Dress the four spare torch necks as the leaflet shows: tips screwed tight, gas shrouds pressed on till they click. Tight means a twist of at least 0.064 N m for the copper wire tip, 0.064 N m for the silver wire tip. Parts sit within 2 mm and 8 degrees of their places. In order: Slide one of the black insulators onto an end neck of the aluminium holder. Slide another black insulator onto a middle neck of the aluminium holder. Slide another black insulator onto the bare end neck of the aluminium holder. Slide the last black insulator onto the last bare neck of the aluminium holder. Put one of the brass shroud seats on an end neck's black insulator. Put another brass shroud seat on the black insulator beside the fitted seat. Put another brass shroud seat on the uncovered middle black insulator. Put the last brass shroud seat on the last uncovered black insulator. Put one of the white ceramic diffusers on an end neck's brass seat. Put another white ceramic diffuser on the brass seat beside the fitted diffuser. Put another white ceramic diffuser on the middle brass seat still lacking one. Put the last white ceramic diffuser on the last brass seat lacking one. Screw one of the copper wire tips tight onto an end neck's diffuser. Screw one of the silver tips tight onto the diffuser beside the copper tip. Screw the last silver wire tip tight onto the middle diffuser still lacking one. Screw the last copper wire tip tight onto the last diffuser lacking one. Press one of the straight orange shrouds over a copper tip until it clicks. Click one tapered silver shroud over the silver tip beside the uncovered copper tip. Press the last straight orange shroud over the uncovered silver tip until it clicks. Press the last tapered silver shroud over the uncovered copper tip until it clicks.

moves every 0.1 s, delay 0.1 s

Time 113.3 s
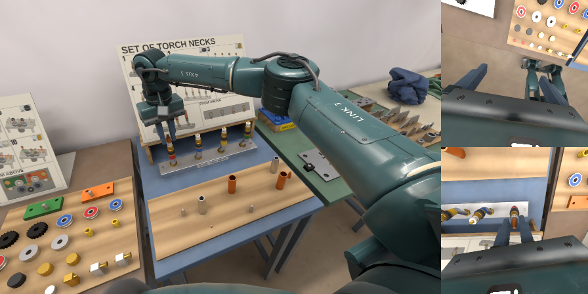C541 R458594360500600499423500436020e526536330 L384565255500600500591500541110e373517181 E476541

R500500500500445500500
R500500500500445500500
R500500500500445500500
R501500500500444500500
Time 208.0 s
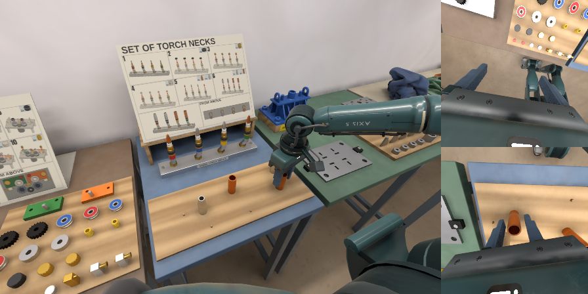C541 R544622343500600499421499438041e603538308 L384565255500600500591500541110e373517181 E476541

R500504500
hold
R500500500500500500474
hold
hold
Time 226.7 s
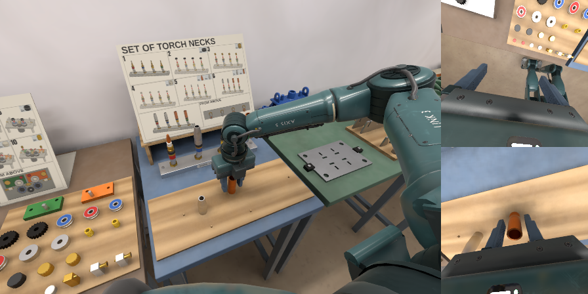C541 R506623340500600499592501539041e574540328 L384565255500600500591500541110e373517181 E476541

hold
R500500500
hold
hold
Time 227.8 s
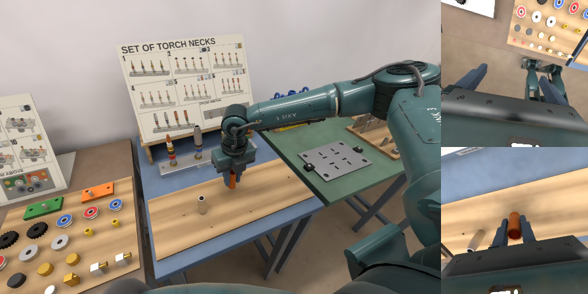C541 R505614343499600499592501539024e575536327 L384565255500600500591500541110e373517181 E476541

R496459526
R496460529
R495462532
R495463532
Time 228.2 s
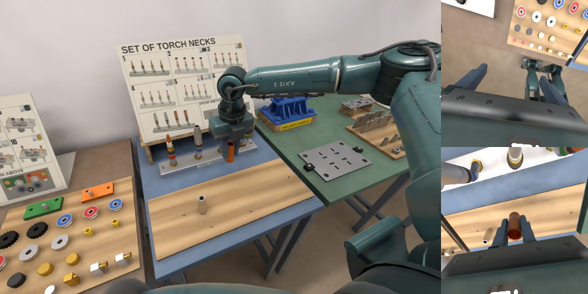C541 R503597356500600499592501539024e571529328 L384565255500600500591500541110e373517181 E476541

R495464533
R495466534
R495471533
R495476530
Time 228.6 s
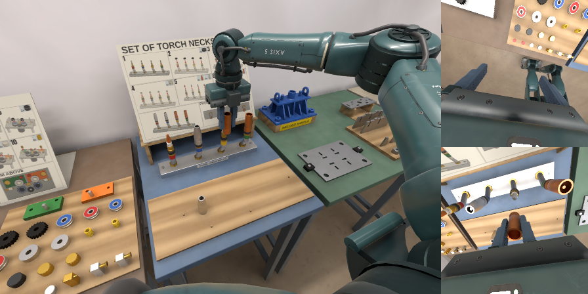C541 R501583371500600499592500539024e563525329 L384565255499600500591500541110e373517181 E476541

R497486522
R498496515
R499501508
hold
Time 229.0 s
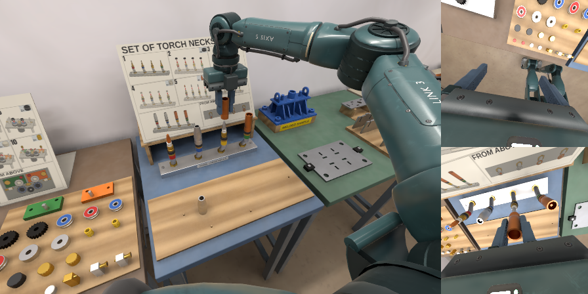C541 R500579378500600499592500539024e558525330 L384565255499600500591500541110e373517181 E476541

hold
hold
R500511500
R500522499e502506501
R500528499e502508501
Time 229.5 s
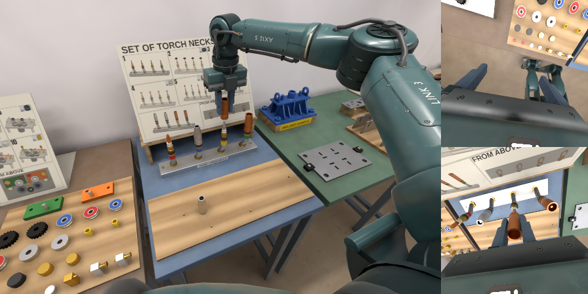C541 R500583378500600499592500539024e558526330 L384565255500600500591500541110e373517181 E476541

R500526500
R500519500
R500511500
R500507500
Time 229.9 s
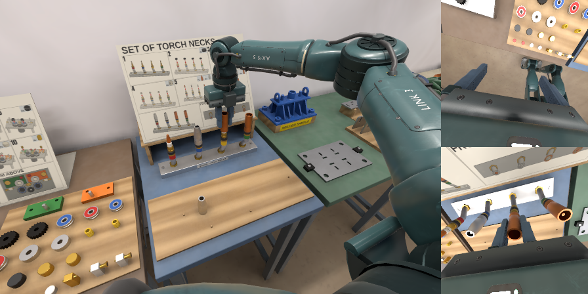C541 R500593377500600499592500539024e558530331 L384565255500600500591500541110e373517181 E476541

R500506500
R500504500
hold
hold
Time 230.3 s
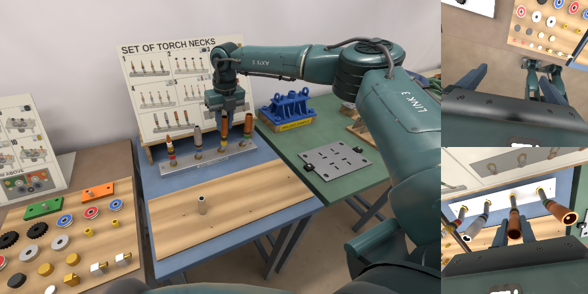C541 R500595377500600499592500539024e558531331 L384565255500600500591500541110e373517181 E476541

hold
R500504500
R500508500
R500509500
R500508500
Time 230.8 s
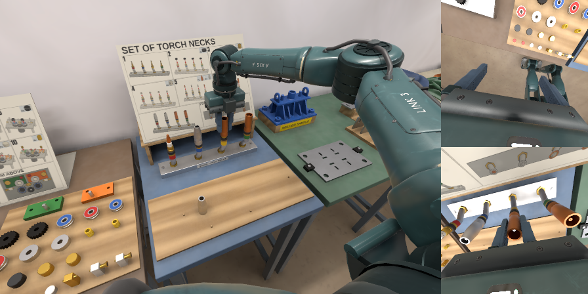C541 R500597377500600499592500539024e558532331 L384565255500600500591500541110e373517181 E476541

hold
hold
R500500500
R500498500
R500497500
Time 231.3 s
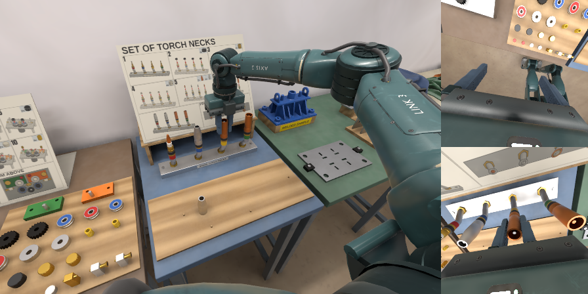C541 R500598377500600499592500539024e558532331 L384565255500600500591500541110e373517181 E476541

hold
hold
R500499500
hold
hold
hold
R500500500
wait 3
R500500500500500500515
R500500500500500500511
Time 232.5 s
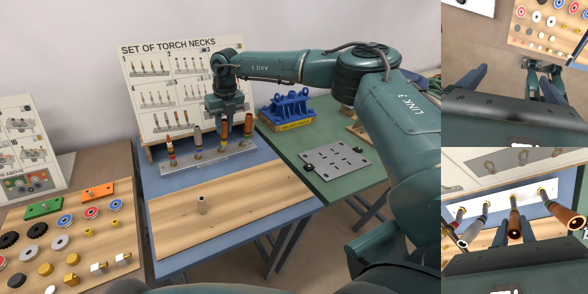C541 R500598377500600499592500539025e558532331 L384565255500600500591500541110e373517181 E476541

hold
hold
R500497500
R500485499
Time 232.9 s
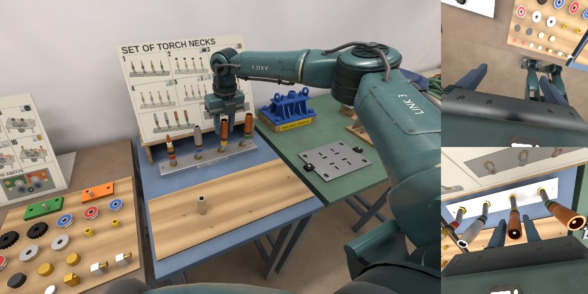C541 R500598377500600499592500539035e558532331 L384565255500600500591500541110e373517181 E476541

R500471498
R500457496
R498451491500500500506
R494456478
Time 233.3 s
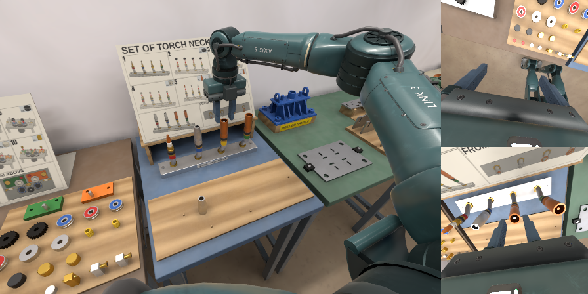C541 R500583376500600500592500539036e558527330 L384565255500600500591500541110e373517181 E476541

R490470465
R488492457
R487511453e510497497
R486523453e506501499
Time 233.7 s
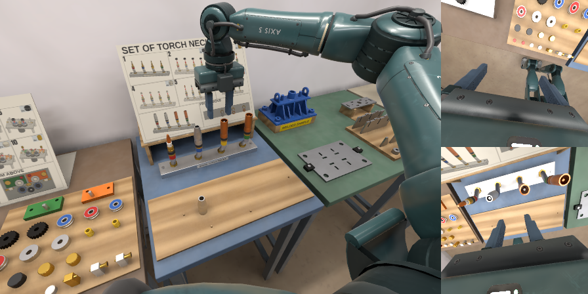C541 R495575358500600500592500539041e563521328 L384565255500600500591500541110e373517181 E476541

R486529455e502505501
R487533457
R488535459
R489537460
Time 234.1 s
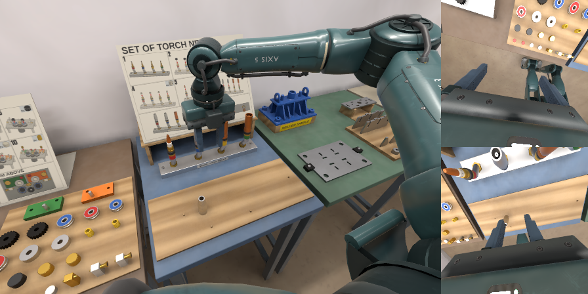C541 R489589339500600500592500539041e563524329 L384565255500600500591500541110e373517181 E476541

R489537463
R490536468
R493533474
R496526484
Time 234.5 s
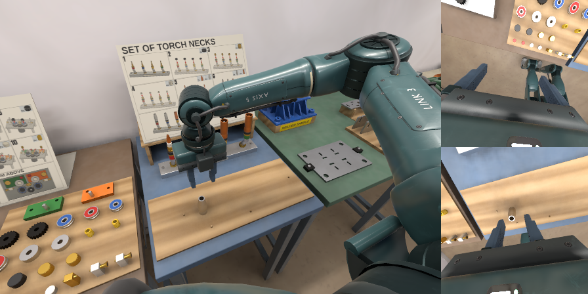C541 R485604324500600499592500539041e557530331 L384565255500600500591500541110e373517181 E476541

R498518493
R499509497e496500500
Re499499500
hold
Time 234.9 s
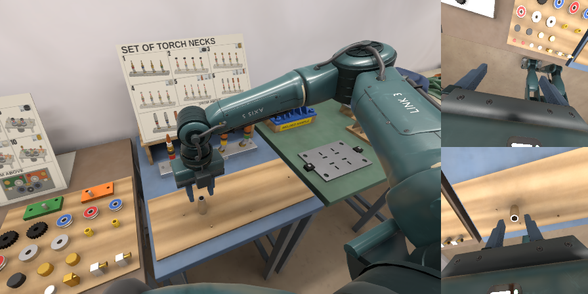C541 R484609322500600499592501539041e556532331 L384565255500600500591500541110e374517181 E476541

hold
hold
R500503500
R500518500
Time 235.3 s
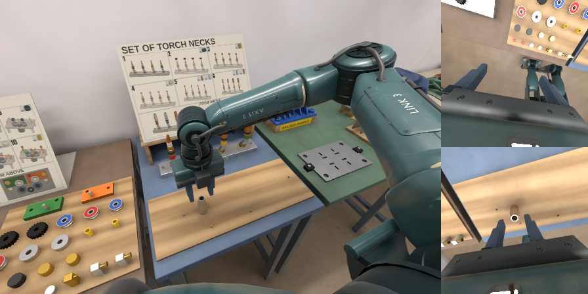C541 R484609322499600499592501539041e556532332 L384565255500600500591500541110e373517181 E476541

R500532501
R500532501
R500524500
R500513499
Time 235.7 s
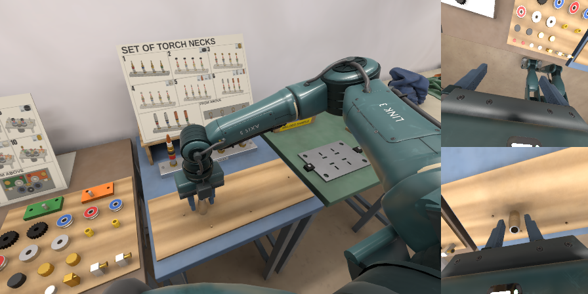C541 R484622322500600499592501539041e554539332 L384565255500600500591500541110e373517181 E476541

hold
hold
R500499500500500500474
R500500501
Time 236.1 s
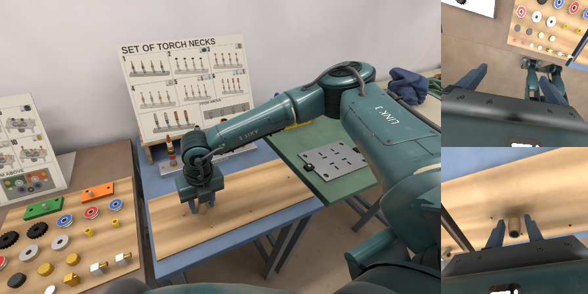C541 R484623322499600499592501539039e553540332 L384565255500600500591500541110e373517181 E476541

hold
hold
hold
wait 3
R497489504
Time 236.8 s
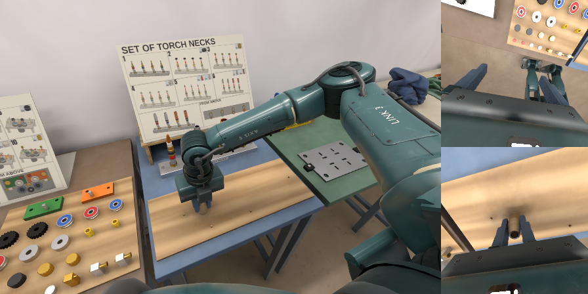C541 R484623322499600499592501539024e553540332 L384565255500600500591500541110e373517181 E476541

R493477509e498486500
R487467518e493480499
R483462524e490482499
R481460528e488485499
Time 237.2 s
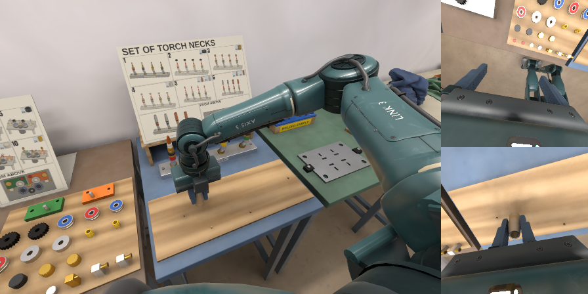C541 R480612328500600499592501539024e551533332 L384565255500600500591500541110e373517181 E476541

R479460530
R479463531
R478463532
R478465532
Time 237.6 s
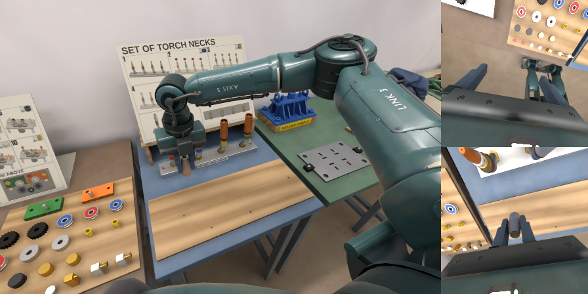C541 R471596342500600499592501539024e543528331 L384566255500600500591500541110e373517181 E476541

R478466532
R479469530
R481475528
R486486522
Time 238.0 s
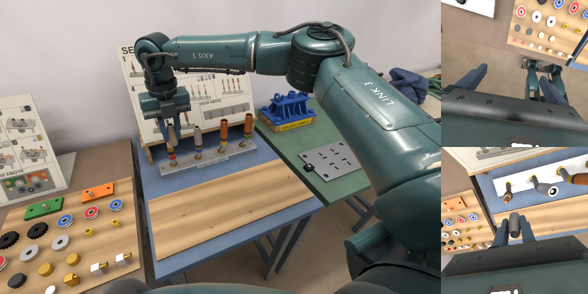C541 R462582355500600499592501539024e530525329 L384566255499600500591500541110e373517181 E476541

R491496514
R496500507
hold
hold
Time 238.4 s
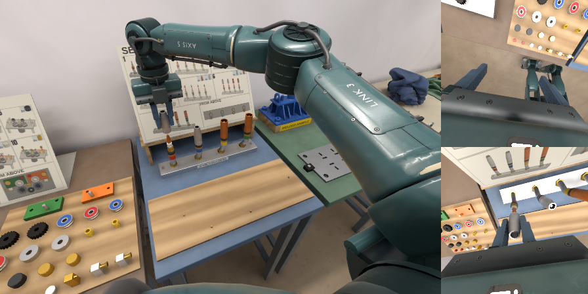C541 R459580361500600499592500539024e526525328 L384566255500600500591500541110e373517181 E476541

R500500500
R500502500
R500512500
R500522500
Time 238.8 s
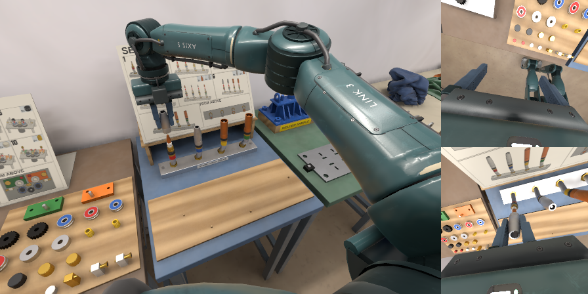C541 R459582361500600499592500539024e526526328 L384566255500600500591500541110e373517181 E476541

R500527500
R500526500
R500518500
R500511500
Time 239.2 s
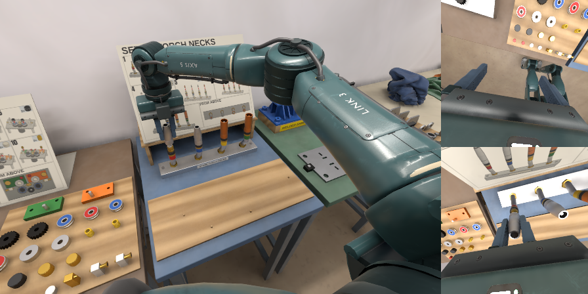C541 R459593360500600499592500539024e526531329 L384566255500600500591500541110e373517181 E476541

R500507500
R500507500
hold
hold
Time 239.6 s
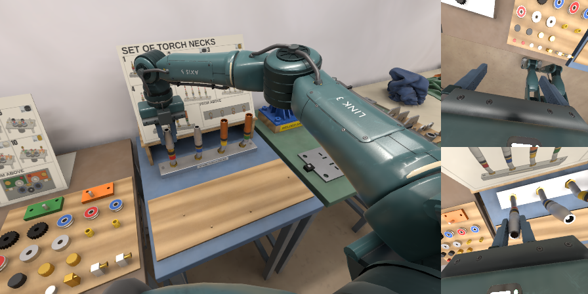C541 R459595360500600499592500539024e526533329 L384566255500600500591500541110e373517181 E476541

hold
R500504500
R500509500
R500510500
R499507500
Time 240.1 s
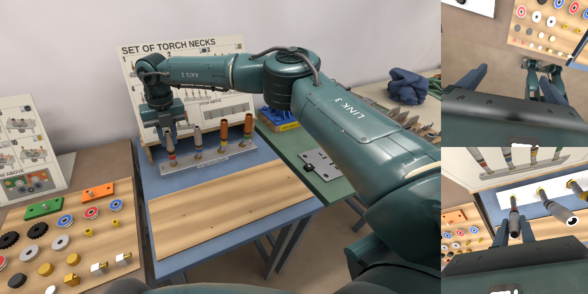C541 R459598360500600499592500539024e526534329 L384566255500600500591500541110e373517181 E476541

R500504500
R500503500
R500500500
R500498500
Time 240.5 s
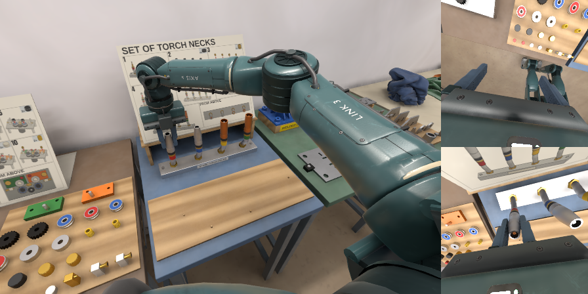C541 R458598360500600499592500539024e526534329 L384566255500600500591500541110e373517181 E476541

R500497500
hold
hold
R500499500
hold
hold
hold
R500500500
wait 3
R500500500500500500515
R500500500500500500511
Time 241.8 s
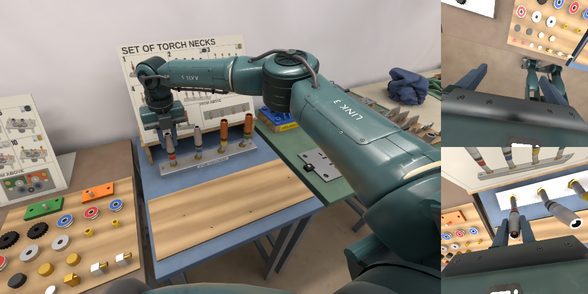C541 R458598360500600499592500539024e526534329 L384566255500600500591500541110e373517181 E476541

hold
hold
R500497500
R500486499
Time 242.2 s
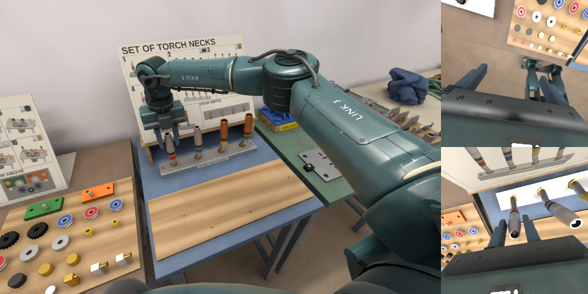C541 R458598360500600499592500539035e526534329 L384566255500600500591500541110e373517181 E476541

R501472498
R503459497
R506452495500500500540
R512452489500500500540
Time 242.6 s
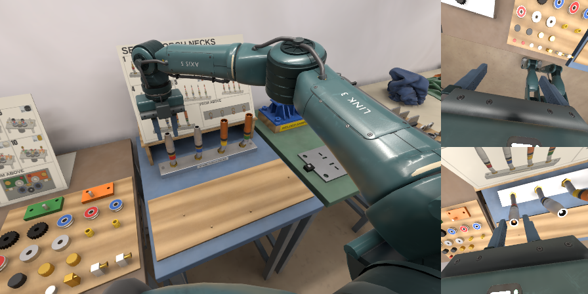C541 R459584360500600499592500539035e528526329 L384566255500600500591500541110e373517181 E476541

R519457483500500500540
R528467476500500500540
R533478471499500499540
R534489471499500499540
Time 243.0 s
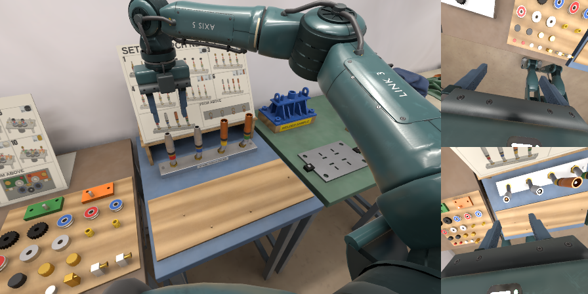C541 R469567351500600500592500539068e542518329 L384566255500600500591500541110e373518181 E476541

R530496474499500500538e536493498
R523500480
R515502486
R507502493
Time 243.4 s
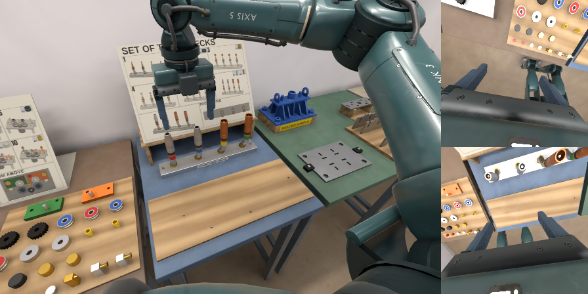C541 R480566341499600500592500539104e555516328 L384566255500600500591500541110e373518181 E476541

hold
hold
hold
hold
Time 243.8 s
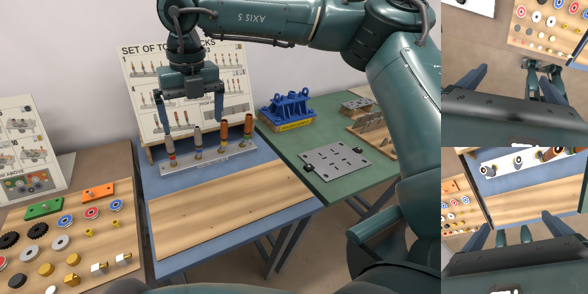C541 R482566340500600499592500539110e555516328 L384566255500600500591500541110e373518181 E476541

hold
hold
hold
hold
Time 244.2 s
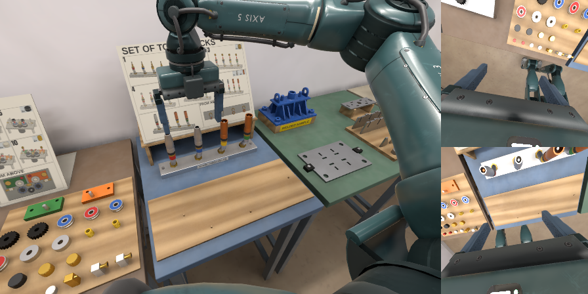C541 R482566340500600499592500539110e555516328 L384566255500600500591500541110e373518181 E476541

hold
hold
hold
hold
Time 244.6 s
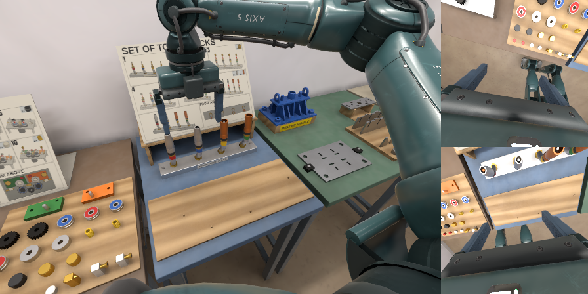C541 R482566340500600499592500539110e555516328 L384566255500600500591500541110e373518181 E476541

done
